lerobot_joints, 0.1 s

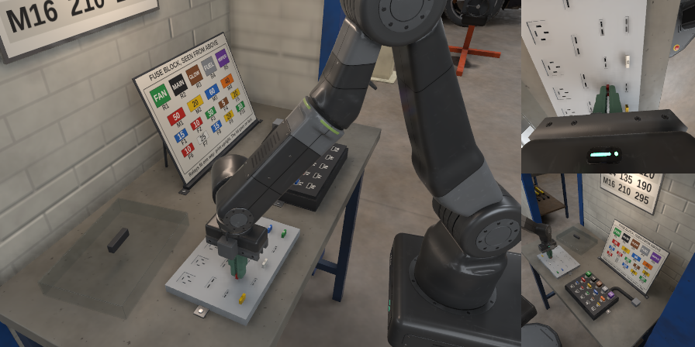R joints -23 38 101 -1 40 -56, 479 104 18, 0 0 -100, -98 18 0, 4. Torso joints 500. Base. Camera 279 631 653, 23 -79 -58, -96 -27 -1
{"j1.pos": -22.8, "j2.pos": 38.5, "j3.pos": 101.1, "j4.pos": -0.5, "j5.pos": 40.2, "j6.pos": -56.4, "grip.pos": 4, "t1.pos": 500.1, "forward.pos": 0.0, "left.pos": 0.0, "turn_left.pos": 0.0}

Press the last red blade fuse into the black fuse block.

{"j1.pos": -22.2, "j2.pos": 35.7, "j3.pos": 100.9, "j4.pos": -0.4, "j5.pos": 43.3, "j6.pos": -57.1, "grip.pos": 0, "t1.pos": 500.2, "forward.pos": 0.0, "left.pos": 0.0, "turn_left.pos": 0.0}
